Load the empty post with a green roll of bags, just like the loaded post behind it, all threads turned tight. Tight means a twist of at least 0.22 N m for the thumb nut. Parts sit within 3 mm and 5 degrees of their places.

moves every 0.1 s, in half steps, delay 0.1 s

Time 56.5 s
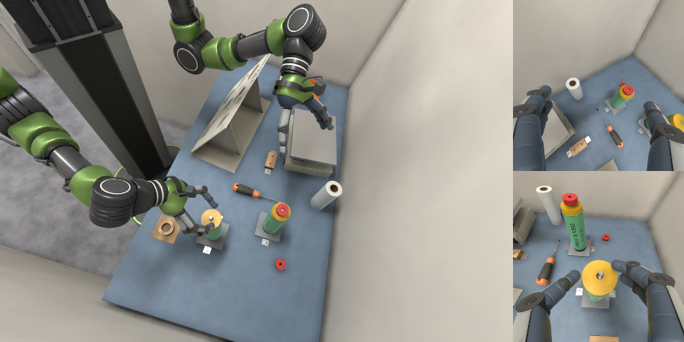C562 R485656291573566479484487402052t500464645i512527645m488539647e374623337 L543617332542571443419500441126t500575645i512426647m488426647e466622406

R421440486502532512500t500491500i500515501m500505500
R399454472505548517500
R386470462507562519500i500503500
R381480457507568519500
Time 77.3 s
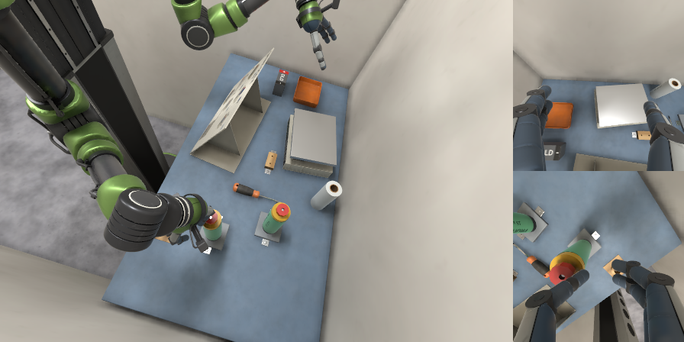C562 R476654282500600500420500440032t500478644i512527646m488527646e407623333 L568617418567571478469500405126t500575645i512426647m488426647e464622434

R502500539t500492501
R513500536t500491502
R524500526t500492502
R532500513t500492502
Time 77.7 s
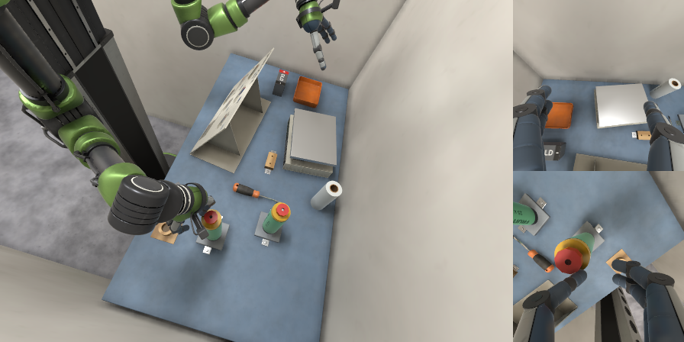C562 R476654289500600500420500440036t500474645i512527646m488527646e403622337 L568617418567571478469500405126t500575645i512426647m488426647e464622434

R537500498
R537500481
R533500467
R525500459
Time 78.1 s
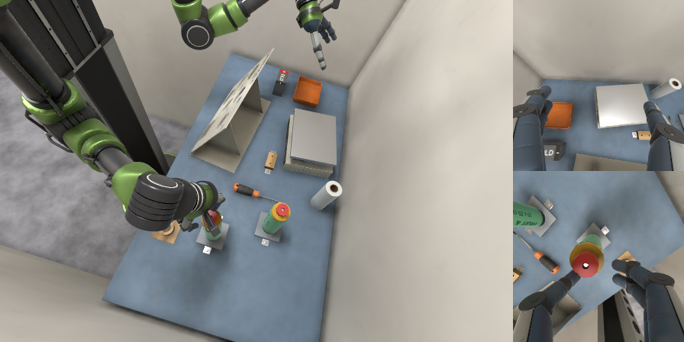C562 R482654290500600500420500440045t500465647i512527646m488527646e405623333 L569617419567571478469500405126t500575645i512426647m488426647e464622434

R513500457t500505499
R500500460t500507498
R487500464t500509498
R479498468t500511498
